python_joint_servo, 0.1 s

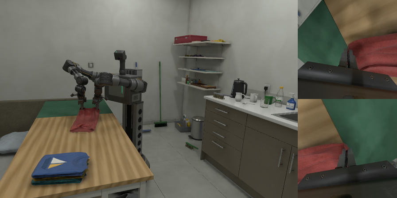R joints 117 19 -121 127 -68 23 53, 378 -214 73, -21 -22 -95, -65 -69 30, 4. L joints 104 -6 -99 120 -51 4 148, 279 -115 75, -20 -34 -92, 92 27 -30, 4. Torso joints 625. Base. Camera 1499 1398 592, -79 -58 -21, -60 80 4
right.servo_j([2.049, 0.334, -2.119, 2.211, -1.193, 0.402, 0.928])
right.gripper.move(0.004)
left.servo_j([1.822, -0.112, -1.725, 2.099, -0.888, 0.070, 2.581])
left.gripper.move(0.004)
torso.move(0.625)
base.move(0.000, 0.000, 0.000)

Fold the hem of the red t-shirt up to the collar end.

right.servo_j([2.084, 0.320, -2.121, 2.211, -1.233, 0.505, 0.910])
right.gripper.move(0.005)
left.servo_j([1.815, -0.099, -1.691, 2.075, -0.847, 0.142, 2.571])
torso.move(0.626)
